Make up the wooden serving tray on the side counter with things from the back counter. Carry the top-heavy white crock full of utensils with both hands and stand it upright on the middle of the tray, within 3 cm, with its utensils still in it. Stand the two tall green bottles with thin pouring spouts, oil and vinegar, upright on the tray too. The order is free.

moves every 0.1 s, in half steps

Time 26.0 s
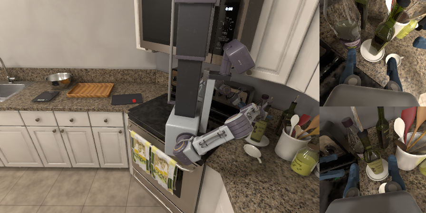C530 R658638469569542559565500424071e582602390 L647645499577559475469500405072e589627562

R511520534500486500500
hold
hold
hold
hold
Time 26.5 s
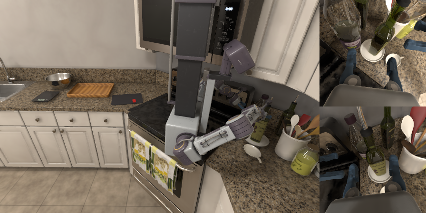C530 R660640472566542562568500427072e584605393 L647645499577559475469500405072e589627562

R510500509500500500489
R523500521
R537502535
R548500546
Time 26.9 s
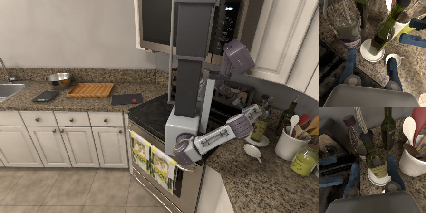C530 R663640475566542562568500427061e586606396 L647645499577559475469500405072e589627562

R555500552
R555500553500500500460
R549500549500500500460
R541500540500500500460
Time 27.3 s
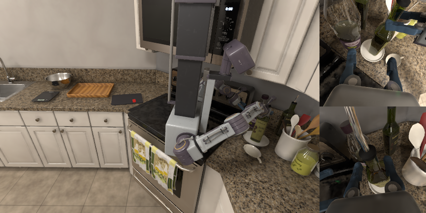C530 R672640484566543562568500427044e589613408 L647645499577559475469500405072e589627562

R525500525502500499460
R513500512502500499460
hold
hold
